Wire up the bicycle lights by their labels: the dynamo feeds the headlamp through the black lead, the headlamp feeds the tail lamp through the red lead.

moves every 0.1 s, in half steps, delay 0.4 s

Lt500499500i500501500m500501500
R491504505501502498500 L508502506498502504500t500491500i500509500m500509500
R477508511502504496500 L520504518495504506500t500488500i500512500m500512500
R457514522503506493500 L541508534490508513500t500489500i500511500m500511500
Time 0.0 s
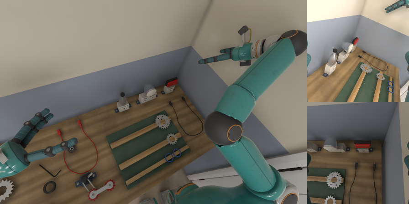C558 R581591365456574551582511556126t500425646i512574647m488574647e564582284 L452603286565507576574473439126t500575645i512426647m488426647e439659203

R436518534502510490500 L559514549485510517500t500491500i500511500m500511500
R419514542503512488500 L573518558483510523500t500493500i500511500m500511500
R411500545504512486500 L582522562482510525500t500494500i500511500m500511500
R415474540503508488500 L584524561484506526500t500494500i500511500m500511500
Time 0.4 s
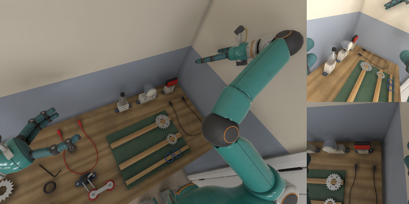C558 R576593367459574553584507554126t500425646i512574647m488574647e561585283 L457604290567514573573474437109t500564646i512437647m488437647e437656205

R430444534502504492500 L585528559484502526500t500494500i500511500m500511500
R451420521501496498500e544448525 L588530558486498526500t500493500i500511500m500511500
R472404507501490503500e559432525 L590532557487494527500t500492500i500511500m500511500
R494400495499484506500e570428521 L591534555487490527500t500491500i500512500m500512500
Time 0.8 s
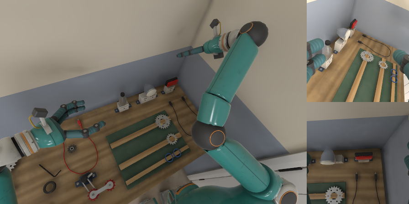C558 R558593376471576557588498547126t500425646i512574647m488574647e558590284 L473609303567535565573478436089t500556646i512450647m488450647e435644213

R511410485498478510500 L589536552488486525500t500491500i500512500m500512500
R522424481497478512500 L589538550486482525500t500491500i500512500m500512500
R524444480497480512500 L590544548486478525500t500491500i500513500m500513500e539476602
R521464483498484510500 L589544545489476524500t500489500i500506500m500506500
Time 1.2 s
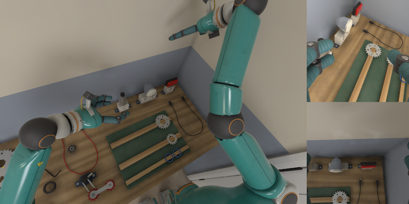C558 R551574379468577555585498553126t500425646i512574647m488574647e571577289 L492617315556555563580487441067t500547646i512463647m488463647e436633226

R516478490497490507500 L588546543488474521500t500488500i500506500m500506500
R508486493498494504500 L586546542490472517500t500487500i500504500m500504500
L588550543490472517500t500497499i500502499m500502499
R500500500 L587552540492474516500t500490496i500510497m500510497
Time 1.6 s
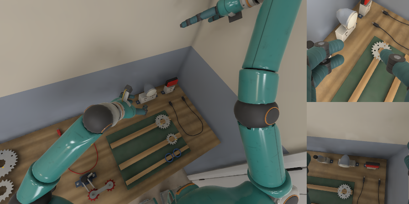C558 R555561375454575548576506564126t500425646i512574647m488574647e582568292 L510627326534569563589497455043t500536646i512476647m488476647e443627247

L586554537495476515500t500495500i500501500m500501500
L587556536498476514500t500490498i500506499m500506499
L588556534500476513500t500483494i500512496m500512496
L587558531504476515500t500501501i500497501m500497501
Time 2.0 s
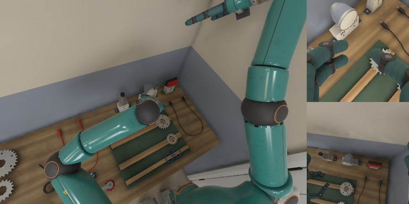C558 R556559373452575546575508566126t500425646i512574647m488574647e585567292 L528638336512577562596506474028t500526645i512480646m488480646e461623269

L586562528510476518500
L585566526511478520500t500509504
L582570527510478522500e630500524
L571572528508480521500e624504513
